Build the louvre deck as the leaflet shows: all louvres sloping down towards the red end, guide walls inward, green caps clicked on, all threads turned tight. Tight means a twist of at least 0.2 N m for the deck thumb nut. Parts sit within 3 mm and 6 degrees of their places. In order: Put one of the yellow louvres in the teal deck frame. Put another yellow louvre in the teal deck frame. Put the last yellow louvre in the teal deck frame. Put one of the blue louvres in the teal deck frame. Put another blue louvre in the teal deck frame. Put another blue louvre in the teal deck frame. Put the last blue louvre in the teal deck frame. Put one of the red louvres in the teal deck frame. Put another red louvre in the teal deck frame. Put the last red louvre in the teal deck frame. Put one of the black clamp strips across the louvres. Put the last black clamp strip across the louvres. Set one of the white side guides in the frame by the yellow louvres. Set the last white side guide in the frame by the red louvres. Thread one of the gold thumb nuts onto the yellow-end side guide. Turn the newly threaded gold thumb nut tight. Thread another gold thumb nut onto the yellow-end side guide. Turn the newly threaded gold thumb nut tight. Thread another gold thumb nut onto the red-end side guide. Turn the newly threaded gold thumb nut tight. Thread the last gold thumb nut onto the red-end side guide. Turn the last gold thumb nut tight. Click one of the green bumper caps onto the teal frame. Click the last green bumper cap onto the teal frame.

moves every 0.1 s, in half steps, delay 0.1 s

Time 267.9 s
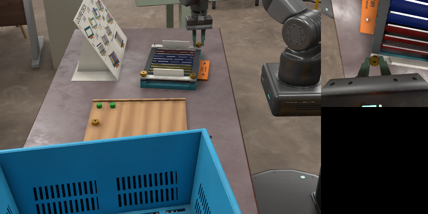C532 R541729738500600500400500492024e566596688

R500498500500610500500
R500498500500614500500
R500498500500616500500
R500498500500616500500
R500498500500616500500
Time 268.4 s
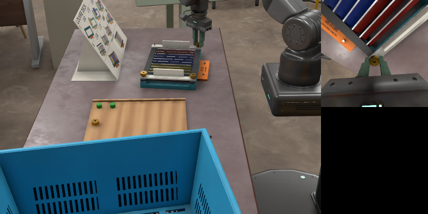C532 R541729738500600500439500579024e566596688

R500498500500616500500
R500498500500616500500
R500498500500616500500
R500498500500616500500
R500498500500616500500
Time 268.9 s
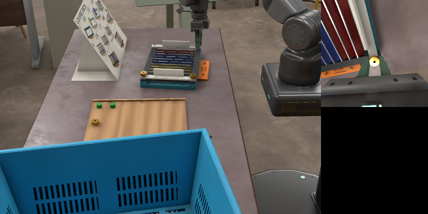C532 R541729738500600500538500592024e566596688

R500500500500616500500
R500500500500616500500
R500500500500616500500
R500500500500614500500
R500500500500614500500
